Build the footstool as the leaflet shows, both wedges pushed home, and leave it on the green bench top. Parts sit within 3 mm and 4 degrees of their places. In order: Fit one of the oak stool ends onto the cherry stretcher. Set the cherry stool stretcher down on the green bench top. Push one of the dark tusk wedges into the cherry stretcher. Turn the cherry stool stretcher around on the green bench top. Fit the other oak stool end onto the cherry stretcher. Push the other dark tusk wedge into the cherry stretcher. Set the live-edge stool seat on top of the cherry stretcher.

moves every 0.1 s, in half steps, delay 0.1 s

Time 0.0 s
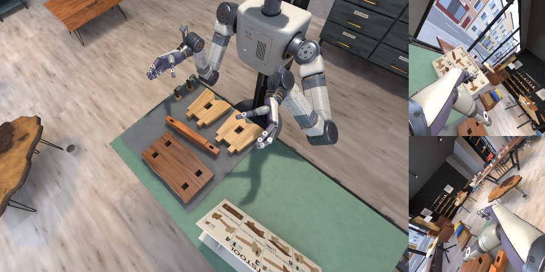C562 R436666413479510403403509521096t515488623i521606624m504606625r487607622l472604602e482739476 L521654334411516456456500590096t515512623i521394624m504394625r487393622l472396602e603707354

hold
R500496500 L500498500
R500488500e500488500 L500488500e500488500
R500476500e502474501 L500474500e500474500
R500462500e501462503 L500460500e502460501
R500452500e499452497 L500452500e498454499
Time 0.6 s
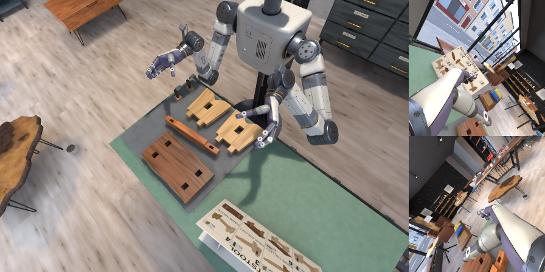C562 R436664413479510403403509521096t515488623i521606624m504606625r487607622l472604602e482737476 L521651333411516456456500590096t515512623i521394624m504394625r487393622l472396602e603705354

R500440500e493444489 L500442500e491446495
R500444500e494446492 L500444500e492448498
R500450500e499450497 L500450500e498450499
R500456500e501454503 L500456500e502454501
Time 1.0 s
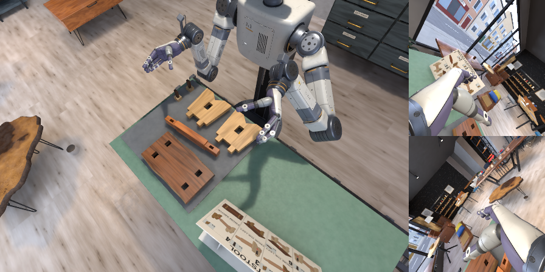C562 R436655413479510403403509521096t515488623i521606624m504606625r487607622l472604602e481727474 L521642334412516456456500590096t515512623i521394624m504394625r487393622l472396602e602695354

R500454500e500454500 L502454501e502454501
R500452500e498454499 L500452500e498454499
R500456500e499454502 L500454500e500454500
R500456500e501456503 L500456500e500454500
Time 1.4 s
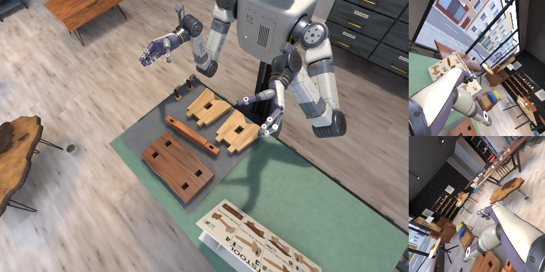C562 R436644413479510403403509521096t515488623i521606624m504606625r487607622l472604602e481718474 L521632334412516456456500590096t515512623i521394624m504394625r487393622l472396602e602686354

R500456500e502456501 L500456500e502454501
R500454500e502454501 L500456500e500456500
R500454500e500454500 L500454500e500454500
R500454500e500454500 L500454500e500454500
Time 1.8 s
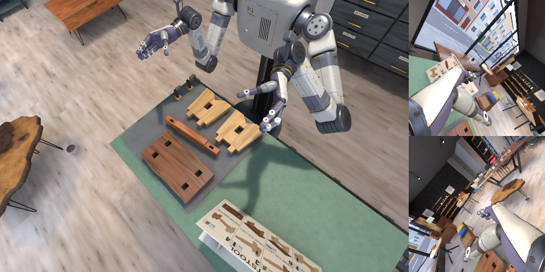C562 R436636413479510403403509521096t515488623i521606624m504606625r487607622l472604602e481709474 L521623334412516456456500590096t515512623i521394624m504394625r487393622l472396602e602677354

R500456500e500456500 L500454500e500454500
R500456500e501456503 L500456500e500456500
R500460500e504458506 L500462500e505458504
R500468500e509464511 L500470500e509464505
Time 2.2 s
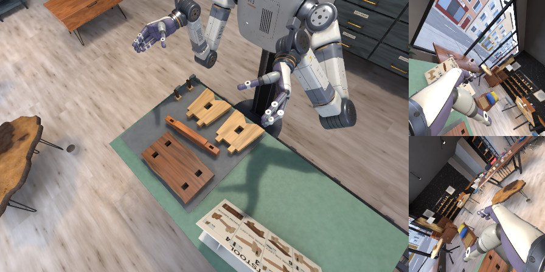C562 R436627413479510403403509521096t515488623i521606624m504606625r487607622l472604602e481701474 L521615334412516456456500590096t515512623i521394624m504394625r487393622l472396602e602668354

R500482500e507478511 L500482500e507476504
hold
R500500500
hold
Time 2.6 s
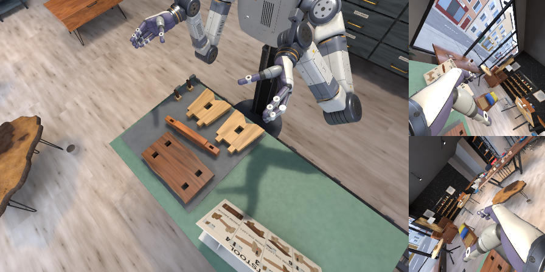C562 R436623413479510403403509521096t515488623i521606624m504606625r487607622l472604602e483696476 L521610334412516456456500590096t515512623i521394624m504394625r487393622l472396602e604664355

hold
hold
B500501500
B500509500
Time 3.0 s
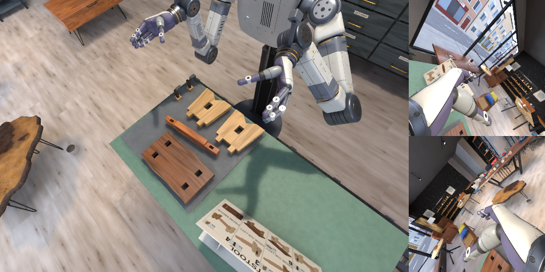C562 R436623413479510403403509521096t515488623i521606624m504606625r487607622l472604602e482696476 L521610333412516456456500590096t515512623i521394624m504394625r487393622l472396602e604664354

B500523500
B500539500
B500551501
B500556501
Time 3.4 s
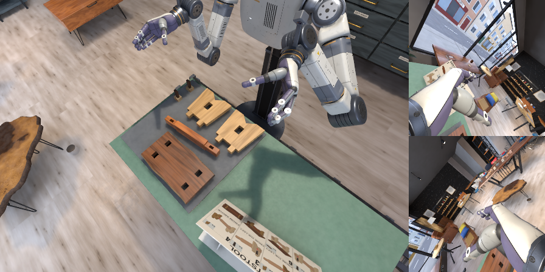C562 R441623408480509403403510521096t515488623i521606624m504606625r487607622l472604602e488696470 L525610329412516456455501590096t515512623i521394624m504394625r487393622l472396602e609664348

B500555501
B500547500
B500534500
B500517500
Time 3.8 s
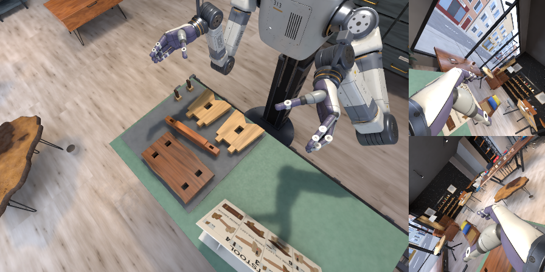C562 R459623390480510403403509521096t515488623i521606624m504606625r487607622l472604602e504696454 L544611311412515456455499589096t515512623i521394624m504394625r487393622l472396602e626664333

hold
hold
hold
hold
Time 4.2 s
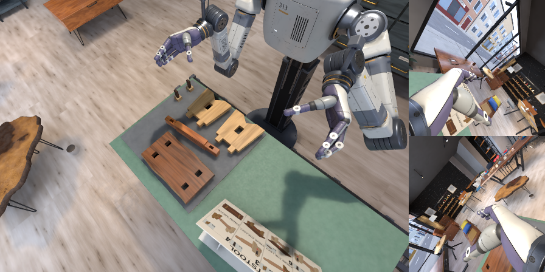C562 R462623387480510403403509521096t515488623i521606624m504606625r487607622l472604602e507696451 L546611308412516456455500590096t515512623i521394624m504394625r487393622l472396602e629664330

hold
hold
hold
hold
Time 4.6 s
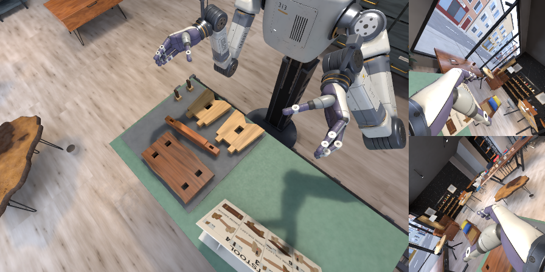C562 R461623388480510403403509521096t515488623i521606624m504606625r487607622l472604602e507696451 L546610308412516456455500589096t515512623i521394624m504394625r487393622l472396602e628664330

hold
hold
hold
Rm500497500
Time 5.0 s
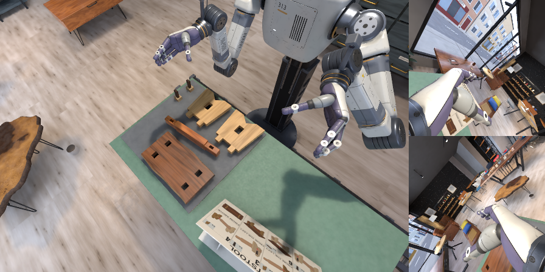C562 R461623388480510403403509521096t515488623i521606624m504606625r487607622l472604602e507696451 L546610309412516456455500589096t515512623i521394624m504394625r487393622l472396602e628664330

Ri498500500m500480498r500487501l500497502
Ri496500500m501453483r500460494l502476507
Ri495500500m502445459r502440468l506444494
Rm502463455r503451451l507440465
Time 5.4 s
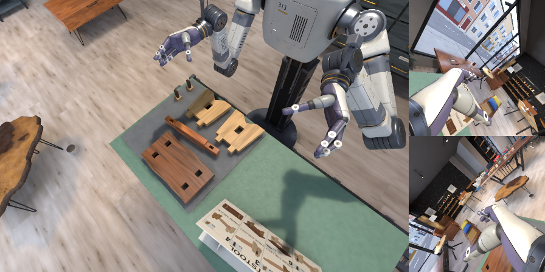C562 R461623388480510403403509521090t515488623i519606624m504580621r487588622l472596606e507696451 L546610309412516456455500589096t515512623i521394624m504394625r487393622l472396602e628664330

Ri498500500m501487469r503478455l504465454
Rl501493468
Rl500501487
Rt500502501i500498501r500500497l501501495 Lt500498501i500502501m500502500r500502500l500502501
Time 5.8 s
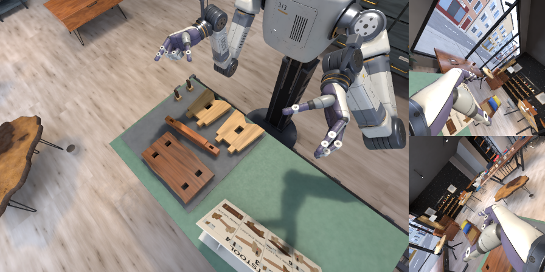C562 R461623388480510403403509521072t515488623i515605624m506544575r490540569l478538565e507696451 L546610308412516456455500589096t515512623i521394624m504394625r487393622l472396602e628664330

R501502498503498503500t500512501i500489501 Lt500489501i500512501m500512500r500512500l500509505
R504506495507496504500i500488501e479500520 Lm500512500r500512500l500508504
R506514489513490511500t500513501i500487500e459498543 Lt500487500i500512500m500512500r500512500l501507503
R507520485518484514500i500488500e440494561 Lt500488500i500511500m500512500r500512500l501511503
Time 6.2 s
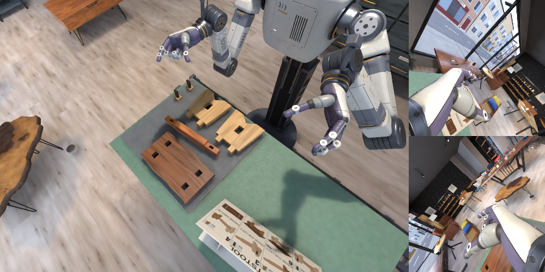C562 R461623387481511403402507520058t515497625i515595625m506544575r490540566l479539560e506696452 L546610308412516456455500589083t515503624i521405626m504404625r487403622l472403606e628664330

R509528480527478521500t500506499i500487500e427486575 L493504502501502498500t500487500i500512500m500512500r500512500l500513502
R512534475534474526500t500509499i500488500e439484564 L485510501501504496500t500488500i500511500m500512500r500512500l499510500
R516538470539472529500t500510500i500495500e455484546 L469524498503506490500t500493500i500502500m500501500r500505500l499502499
R519540468541470530500t500510500i500496500 L454536498504510487500t500501500i500501500m500501500
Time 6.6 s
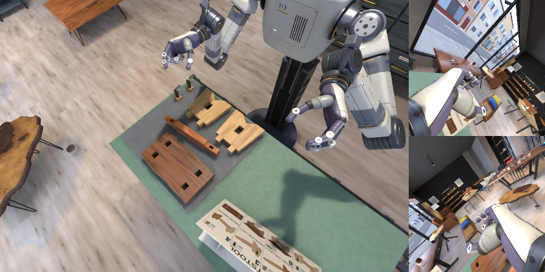C562 R463628384489523403401495510042t515506625i515581625m506544575r490540566l479539560e494694464 L545611309411516457456500590057t515489624i521418626m504417625r488416622l473418611e628664330

R519540468541468530500t500504500i500493500m500500499l500500499 L438548497506514481500t500498500i500503500m500502500r500502500l500501500
R516542471539468529500t500499500i500499500 L422558500507518477500t501482497i500512498m500507499r500503500
R512542475538468531500t500502500i500498500 L411566503509520473500t500499500i500501500m500501500
R511544478538466531500t501517497i501485497m500500498r500501498l500500499 L405570509509522473500t500502500i500498500m500501500e456504500
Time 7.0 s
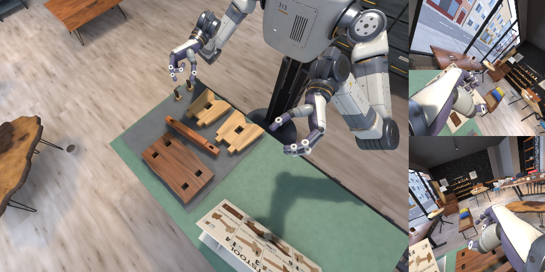C562 R467636378501547412404475486028t515516625i516574625m506544574r490540566l479539559e486690471 L536619308411526464463501593048t515485624i521422626m504421625r488421622l472419609e623665330

R512544483536466531500t500501500i499500500m500500501r500501500l500500501 L407570514509524473500t499507501i500496501
R511546487534464530500t499499500i499505500r500500501l500500501 L409568521507524473500
R511546491534464530500t499494501i499509501 L408570529504526474500m500501500
R508548496534462530500 L410566536502526475500
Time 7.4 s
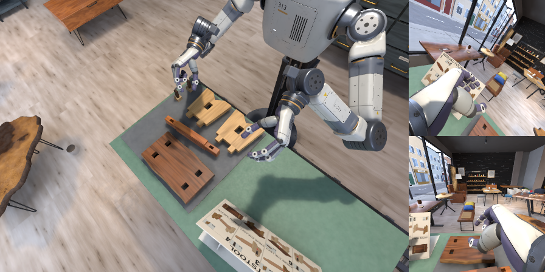C562 R470647375507570429419462455023t515520624i515572625m506544574r490540566l479539560e478684477 L515635311413546481479501598045t515483624i521423626m504423625r488423622l472421609e614666330

R504548499532462531500 L412566543502528475500e449502509
R503550503532460531500 L415564548502528475500e447498508
R503550505531460529500 L416562552501528477500e446500512
R501552509529460528500 L418562557500528479500e444502516
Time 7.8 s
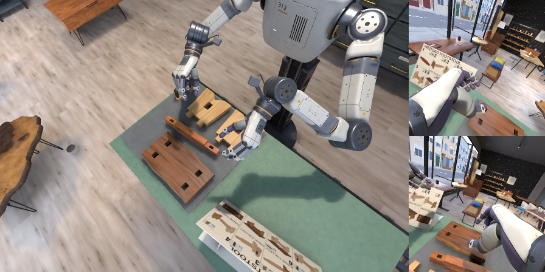C562 R471656375506584446439460431026t515518624i515575625m506544575r490540566l479539560e472677483 L500646319419559495495502600045t515483624i521423626m504423625r488423622l472421609e603667332

R498550514527458528500 L420560564499530479500e444502517
R496550518527456528500 L423558569496530480500e443500519
R493546523525454527500 L425556575496532480500e443498521
R492546525524452525500 L428554578495532482500e442498523
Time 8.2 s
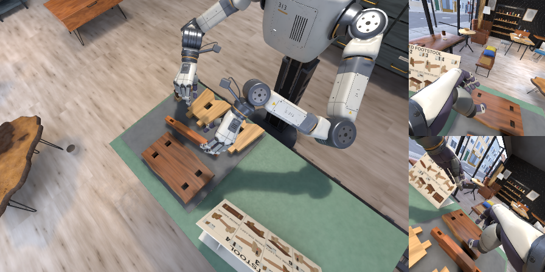C562 R471668378500594466473468409026t515518624i515575625m506544575r490540566l479539560e467671488 L483660332431571511517501598045t515483624i521423626m504423625r488423622l472421609e592667335

R488546530522452524500 L434554581495532482500e443498526
R486546531522450524500 L434552586493532483500e440496529
R482542536517448525500 L437550589493532483500e441494531
R481540538516446522500 L440548594491534482500
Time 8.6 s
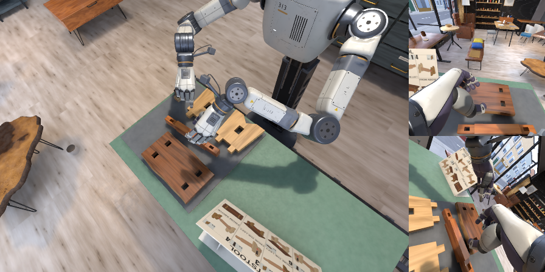C562 R469675383494597478503479402026t515518624i515575625m506544575r490540566l479539560e464666493 L471670346442579521536501593045t515483624i521423626m504423625r488423622l472421609e581667340

R478536543512446521500 L444548593490534484500
R476534547509446518500 L449556593492532485500
R474534546505448516500 L459570575494526487500
R475536544504450514500 L469584557494520492500e479516533
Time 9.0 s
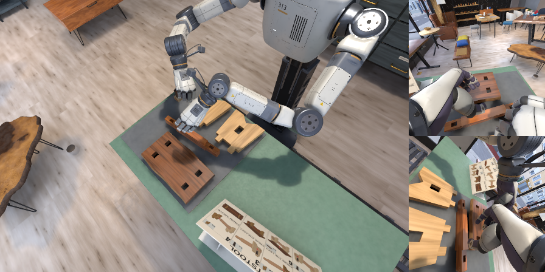C562 R464684392485598484543492410026t515518624i515575625m506544575r490540566l479539560e463662498 L459681366459587528558501582045t515483624i521423626m504423625r488423622l472421609e569666348

R478550535505458512500 L483592532497512497500e496524524
R482568528504468508500 L494594513
R491586516503480505500 L499580502
R495592509501490503500 L500566500500500500500
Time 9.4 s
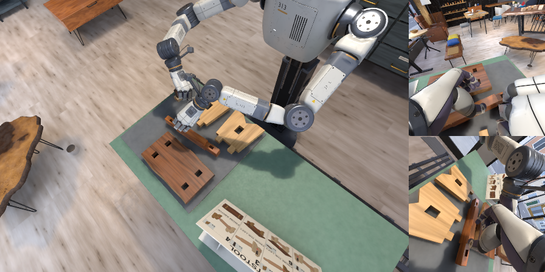C562 R459693399482597482567499426026t515518624i515575625m506544575r490540566l479539560e464662502 L455698374465589530566500575045t515483624i521423626m504423625r488423622l472421609e567670353

R499584502 L500546500
R499570502 L500532500
R500548500 L501514498
R500532500
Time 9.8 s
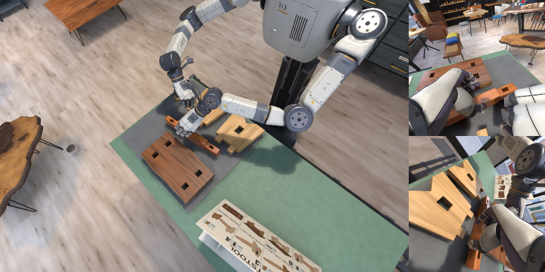C562 R459709400482597482570500429026t515518624i515575625m506544575r490540566l479539560e467667503 L455708375465589530566500575045t515483624i521423626m504423625r488423622l472421609e568674356

R500516500
L500500500
hold
hold
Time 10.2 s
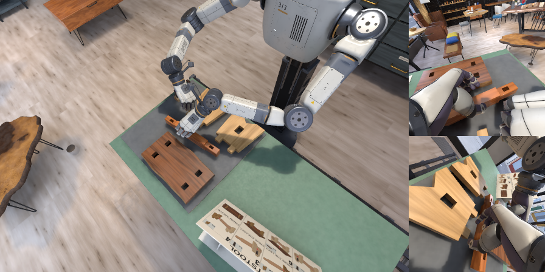C562 R459714400482597482570500429026t515518624i515575625m506544575r490540566l479539560e468668503 L455709374465589530566500575045t515483624i521423626m504423625r488423622l472421609e569674356

R500508500 L499510502
R498518499 L499524502
R498532499 L497546501
R496540501 L496560501e500512513
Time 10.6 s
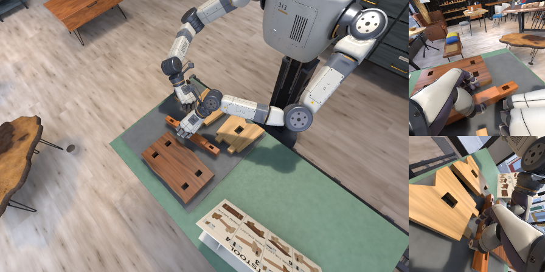C562 R459715400482597482570500429026t515518624i515575625m506544575r490540566l479539560e468669502 L455711375466589530566500575045t515483624i521423626m504423625r488423622l472421609e569675357

R497542501 L496564501
R497538501 L497556501
R498526499 L499540502
R500518500 L500526500
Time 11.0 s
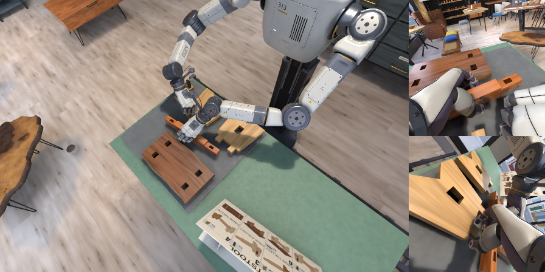C562 R458724400482597482570500429026t515518624i515575625m506544575r490540566l479539560e470671502 L454723375466589530566500575045t515483624i521423626m504423625r488423622l472421609e569678359

L500514500
hold
hold
Rt500506500i500495500 Lt500495500i500506500m500505500r500505500l500504500
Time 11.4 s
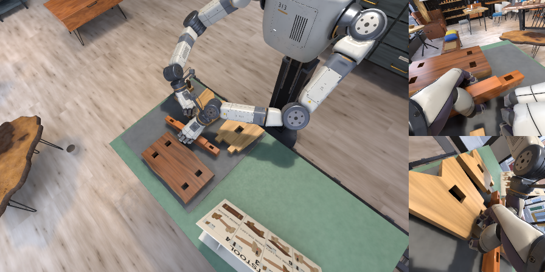C562 R458725400482597482570500429026t515518624i515575625m506544575r490540566l479539560e470672502 L454726375465589530566500575045t515483624i521423626m504423625r488423622l472421609e569679361

hold
Rt500506500i500495500 Lt500495500i500506500m500505500r500505500l500504500
Rt500505500i500495500 Lt500496500i500506500m500505500r500505500l500504500
Rt500504500i500495500 Lt500496500i500506500m500505500r500505500l500504500
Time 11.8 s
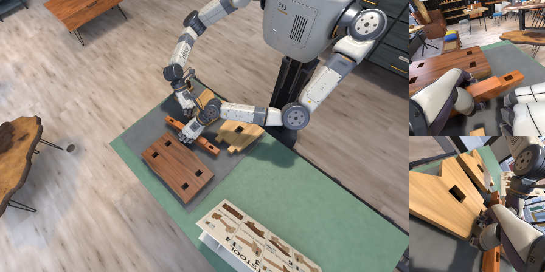C562 R458725400482597482570500429017t515525624i515570625m506544575r490540566l479539560e470672502 L454726375465589530566500575034t515478624i521430626m504429625r488428622l472425609e569679361

Rt500504500i500495500 Lt500496500i500506500m500505500r500505500l500505500
Rt500502500i500499500 Lt500496500i500501499m500505500r500505500l500505500
Rt501515496i502485496m500500498r500500499l500500499 Lt500499500i500503499m500501500r500507500l500508500
Rt503529488i504471488m500500497r500500497l500500497 Lt501484496i500511497m500503499l500507500
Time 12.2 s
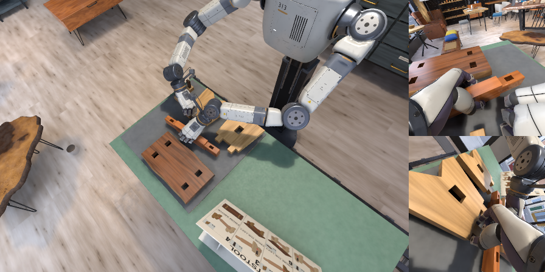C562 R458725400482597482570500429013t515527625i515567626m506544575r490540566l479539560e470672502 L454726375465589530566500576028t515476625i521433626m504434626r488435622l472432610e569679361

Rt505540481i507461480m500500497l501500497 Lt503468488i499519494m500507496r500505498
R500498500m500500497r500500497 L500498500t505458481i499523492m500510496r501507498
R499488497501500498500m500500497r500500497l501501498 L501488498499500497500l501502499
R497472497504500495500t505539481m500500497l500500498 L501476496i499524491m501510496r501506498l501504499
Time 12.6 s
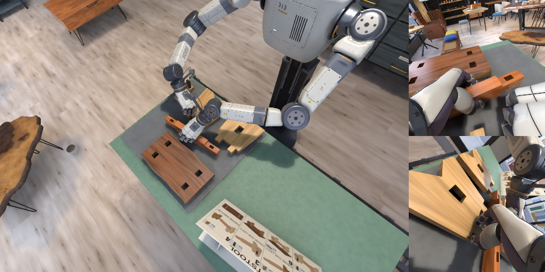C562 R458725401482597482570500429010t515530624i515566625m506544571r491540563l479539557e470672502 L454726375466589530566500575024t515474624i521435625m504435625r487436622l472437610e569679361

R494448494509500490500m500500497r500500497l500500498 L502452494497498497500m501511496r500508497
R494426494515500486500i508461480m500500497l500500498 L504434493496498494500t502461482l500502500
R497404495519500481500m500500497r499500497l500501498 L511414485492500491500e491464470
R502386501525500476500 L521412473492502491500e498460460
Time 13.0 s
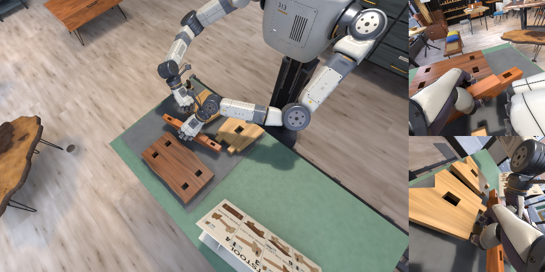C562 R457715400489599489570500429010t514530624i515566625m506544567r491540559l479540554e468670498 L455717373468591528565500576024t517473624i522434626m504435625r487437622l472439609e568677359

R513380513528500473500i508461480m500500497r500501498l500501498 L542424455494500494500e522468446
R524382523529500469500 L560444439497500495500
R537392535531500468500 L576458428
R542402539531500468500m500501499r499501499l500501499e483464488 L584462424499502497500
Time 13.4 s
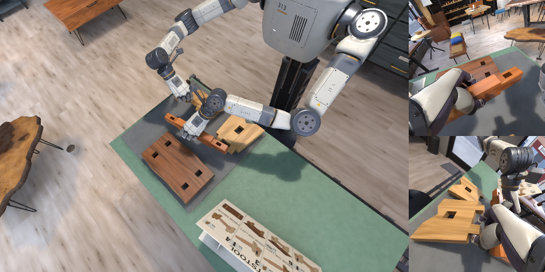C562 R461693403506600506571500429010t513530624i515566625m506544563r490541557l478541552e462662492 L464704364472593524565500576024t517473624i522434626m504435625r487437622l472439609e572671349

R538418538531500468500e485468487 L592472429
R530426531531500468500 L599478434499502497500
R521438519528500471500t509538481r500502499 L606488446499504497500t500461482r501506498l501501500e605490450
R517446514526500473500 L609490449498504499500e611488456
